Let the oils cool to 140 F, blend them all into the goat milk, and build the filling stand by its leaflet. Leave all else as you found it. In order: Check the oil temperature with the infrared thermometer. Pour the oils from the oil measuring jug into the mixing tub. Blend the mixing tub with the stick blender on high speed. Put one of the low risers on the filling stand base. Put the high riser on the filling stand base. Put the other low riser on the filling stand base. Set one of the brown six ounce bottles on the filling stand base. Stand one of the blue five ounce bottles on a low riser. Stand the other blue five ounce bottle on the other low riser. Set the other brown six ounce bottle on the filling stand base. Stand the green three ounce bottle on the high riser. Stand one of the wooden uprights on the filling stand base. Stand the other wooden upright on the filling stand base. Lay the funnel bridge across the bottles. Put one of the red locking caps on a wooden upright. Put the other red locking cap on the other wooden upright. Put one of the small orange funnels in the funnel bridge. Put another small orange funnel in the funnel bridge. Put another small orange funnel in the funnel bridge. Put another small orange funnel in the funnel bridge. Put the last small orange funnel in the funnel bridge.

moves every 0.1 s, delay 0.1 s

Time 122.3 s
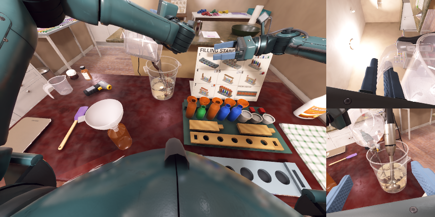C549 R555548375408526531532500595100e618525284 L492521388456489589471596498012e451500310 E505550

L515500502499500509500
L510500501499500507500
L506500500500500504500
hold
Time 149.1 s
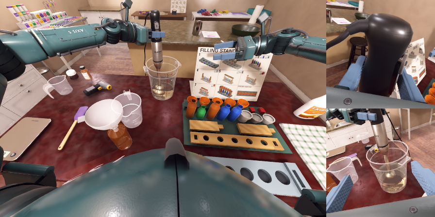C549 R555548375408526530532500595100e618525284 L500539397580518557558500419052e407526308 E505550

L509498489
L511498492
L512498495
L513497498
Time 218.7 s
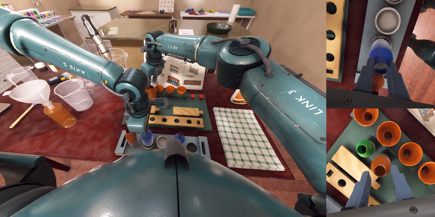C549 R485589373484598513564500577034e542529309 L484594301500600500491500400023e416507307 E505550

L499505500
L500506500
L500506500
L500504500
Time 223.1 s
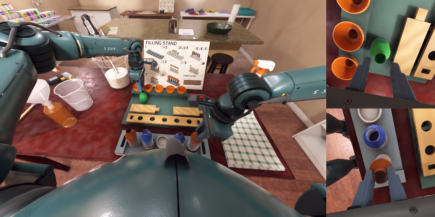C549 R534592298479598502509499600023e616514283 L471600371500600500492500400035e425525315 E505550

R500500500
hold
hold
R501501499
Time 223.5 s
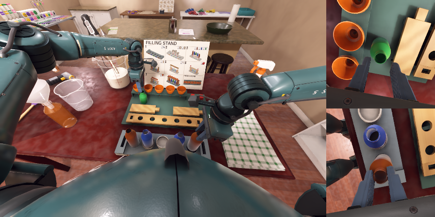C549 R534592298479598502509499600023e616514283 L471600372500600500492500400035e424525315 E505550

R501502498
R501503499
R500503500
R500504500
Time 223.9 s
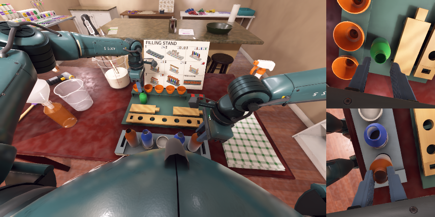C549 R535593298479598502509500600023e616515282 L471599372500600500492500400035e424525315 E505550

R500505500
R500505500
R500506500
R500506500
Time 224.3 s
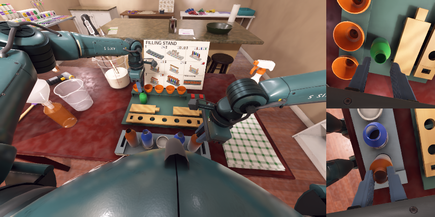C549 R535595298479598502509499600023e616516283 L471599372500600500492500400035e424525315 E505550

R500506500
R500504500
R500502500
hold
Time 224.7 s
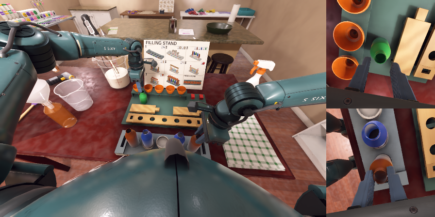C549 R535597298479598502509499600023e616517284 L471600372500600500492500400035e424525315 E505550

hold
L500504500
L500510500
L500516501
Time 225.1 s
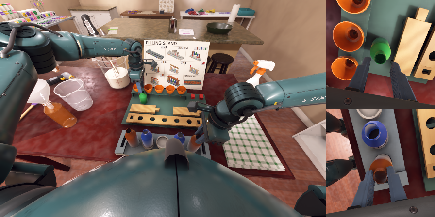C549 R535597298479598502509499600023e615517284 L471601372500600500492500400035e424525315 E505550

L500519501
L500516500
R500500500500500500510 L500511500501500500485
R500500500500500500509 L500506500
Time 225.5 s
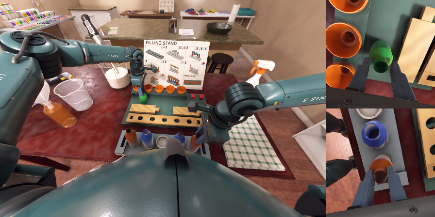C549 R535597298479598502509499600023e616517284 L471608372500600500492500400035e425529316 E505550

hold
hold
L500501500
R500495501 L500497499
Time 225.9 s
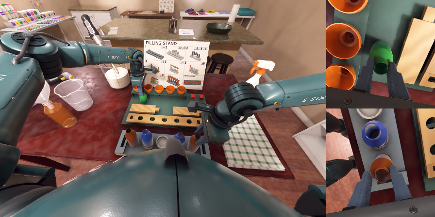C549 R535597298479598502509499600032e615517284 L471608372500600501492501400023e425529316 E505550

R500490501500501499500 L501492498500500500495
R502487503499506498500 L504485492
R503487507499512497529e496487500 L507481483e494482495
R504489512498520495500e491485503 L512480472
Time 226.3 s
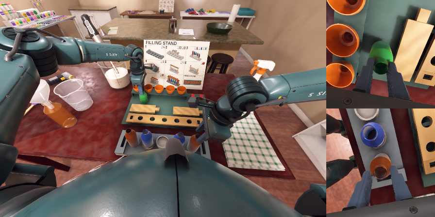C549 R535593299481598503515500599032e615515283 L472604369500600501492501400023e424527316 E505550

R506493516497526493500e487486507 L516482462499500499500
R507499519496532492500 L519486455
R507503520495536491500 L521490452499500500500
R507507520493537491500 L521493450
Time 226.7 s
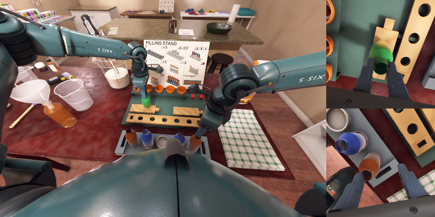C549 R538591306493600504554501584061e611510286 L479597352500600501492501400023e420518313 E505550

R507510519492537493500e482499514 L521493450
R507512519491537494500 L522492449e506484497
R506512519491536495500 L522492449e510484498
R505514518491537497500 L522492449e513485499
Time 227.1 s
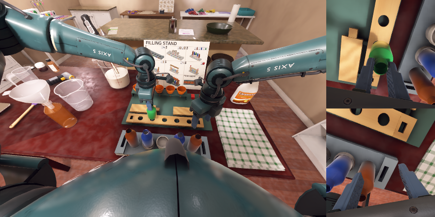C549 R541596316503599490593501536061e601510294 L489594327500600501492501400023e421510311 E505550

R504515518490537498500 L522493450e516488500
R503514519490536499500 L521494453e519488500
R503514519490536501500 L519496456e521489500
R503514519490537502500 L515500465e519493501
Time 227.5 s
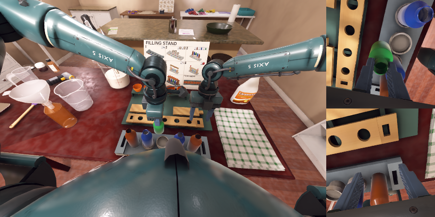C549 R542601323497597476599500487061e599515297 L497591309500600501491501400023e427506310 E505550

R502514520490537503500 L511503474499500500500e516497502
R501513521491537505500 L506504485
R500513521492536506500 L503505494
R500513522494536507500 L501503498
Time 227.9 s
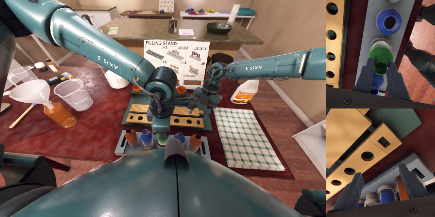C549 R543607332475592470577500436061e601523298 L501592299500600500491500400023e434504311 E505550

R501513523495537508500 L500501500
R501513524495537509500
R501513524496536510500
R501511523498532509500
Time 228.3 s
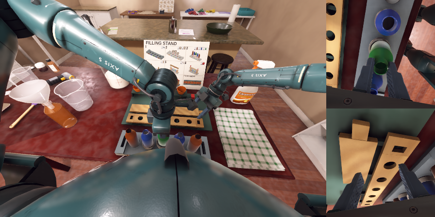C549 R543613342450585483531500405061e606531296 L501593299500600500491500400023e435504311 E505550

R502509520499527507500
R502507514500520505500
R501504508500513504500
R500502504500506502500
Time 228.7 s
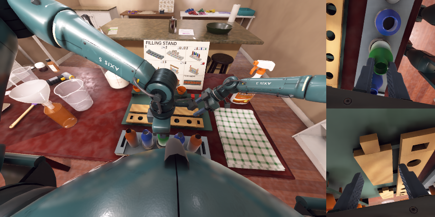C549 R543616350439580503495500400061e610536292 L501593299500600500491500400022e435504311 E505550

hold
hold
hold
L499500500
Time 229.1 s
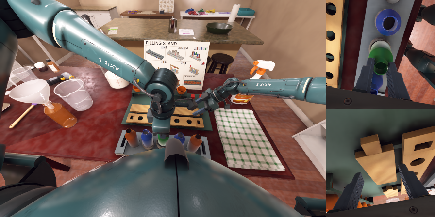C549 R543617350439579505492499400061e611536292 L501593299500600500491500400022e435504311 E505550

L498501501
L497502501
L498503501
L499504500
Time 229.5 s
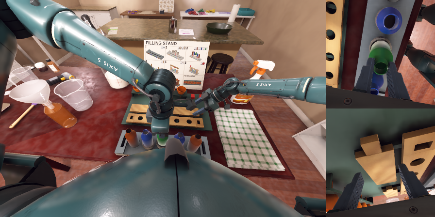C549 R543617350439579504492500400061e611536292 L500594300500600500491500400022e434504311 E505550

L500505500
L500506500
L500506500
L500506500
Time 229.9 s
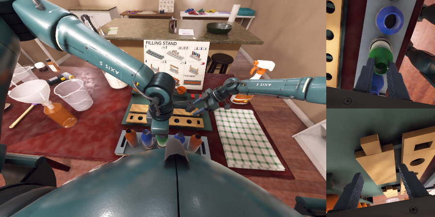C549 R543617350439579504492500400061e611536292 L500596300500600500491500400022e435506312 E505550

L500505500
hold
hold
L500500500
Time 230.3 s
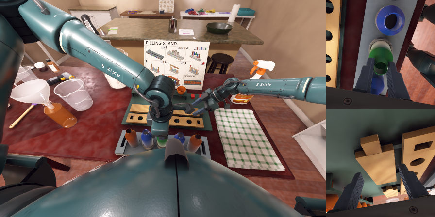C549 R543617350439579504492500400061e611536292 L500597300500600500491500400022e435507312 E505550

R500503500
R501507500
R501512501
R501515501501501499500
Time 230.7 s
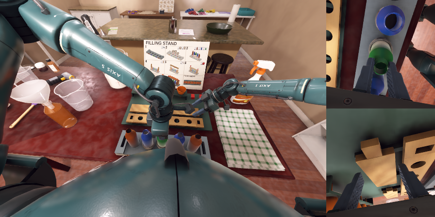C549 R544619350439579504492500400061e611537292 L500597300500600500491500400022e435507312 E505550

R500513500
R500509500500500500489 L500500500500500500510
L500500500500500500509
hold
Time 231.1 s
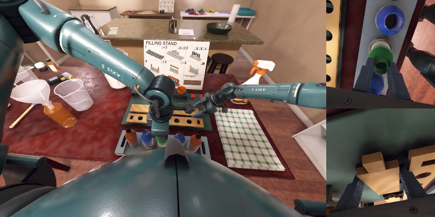C549 R544623351439579505492500400056e610540293 L500597300500600500491500400029e435507313 E505550

hold
L500499500
R500496500500500499492 L499495500
R500491499500499499500 L498491501
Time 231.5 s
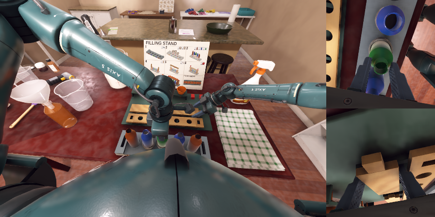C549 R544623351439579505492500400055e610541293 L500597300500600500491500400031e435507312 E505550

R501483497500495497500 L491487504500500501500
R502477494501490495500 L482486509500500503529
R502472491502483491500 L469489515501500505500
R503472488502476488500 L459494520501500506500e469495489
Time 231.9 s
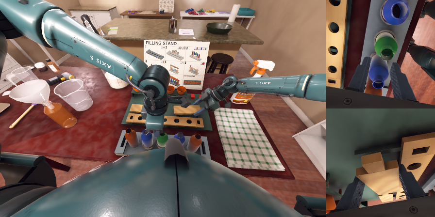C549 R544614348446584498507502400055e609532293 L492591304496600501492500400044e427504309 E505550

R505475485504471485500 L452500526500500508500e468499489
R506478484507468484500e490477504 L449506530500500510500e471502490
R507480485509467484500e492479501 L450512534501500511500e480505494
R507482487510467485500 L455516537502500512500e490509500
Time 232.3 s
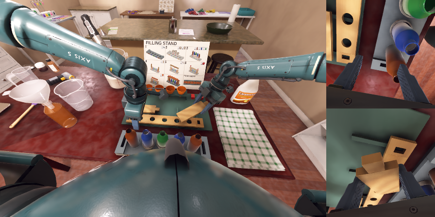C549 R547605342468594487546504411055e606523294 L474592314485599501492500400060e417504306 E505550

R506482488511467487500 L465522540502500514500e501521510
R505483488512467488500 L476527543502500516500e512531518
R505483489514467490500 L492530544502500517500e530534524
R504482490516467492500 L508529542502500517500
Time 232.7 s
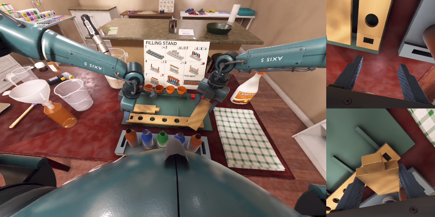C549 R550597337492600495584504445055e604514293 L460602332464593503492500400060e416512309 E505550

R504482490517468494500e517494482 L524527538502501515500
R503483490517468496500 L535525534502501513500
R501485490517468499500 L539521527502501511500
R499487490517468501500 L537516520502500509500
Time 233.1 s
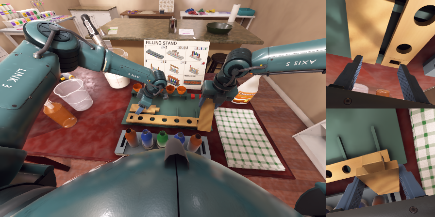C549 R551589332497598519600504493055e610509285 L470613348445584504492499400060e439525318 E505550

R498491489518468503500 L529511513501500506500
R498494489517467505500e535526465 L520507508501501503500
R497495488516467507500e533531462 L511504504
R497497487515468509500e528528459
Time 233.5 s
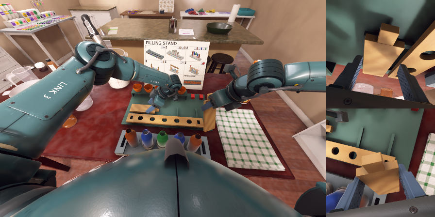C549 R550586328477590537590505543055e623515273 L481617353439579505492500400060e457535318 E505550

R496497487514469510500e522524460
R497497487512471511500e516524464
R497498486509472511500e512527471
R498498486507473511500e508527478
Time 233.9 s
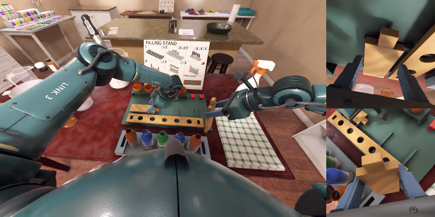C549 R549585322446576536561506579055e634526256 L481618353439579505492500400060e458536318 E505550

R498498485507474512500e505523484
R499499481507474514500e504519485
R501500475506475515500e502514486 L500499500e499500501
R503503470505480516500e502510483 Le501499501
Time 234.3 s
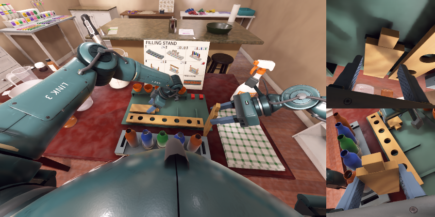C549 R548584313419558514521506598055e637537246 L481617353439579505492500400060e458535318 E505550

R505506468503487515500
R505509470501493511500
R504510475500497507500
R502508484500499504500
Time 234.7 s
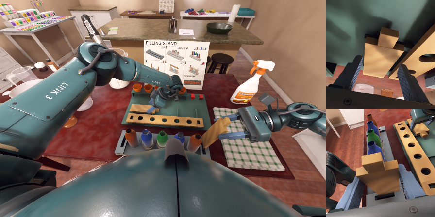C549 R550587301410543505508506599055e637539239 L481618353439579505492500400060e458535318 E505550

R501506492500499502500
R500503497
hold
hold
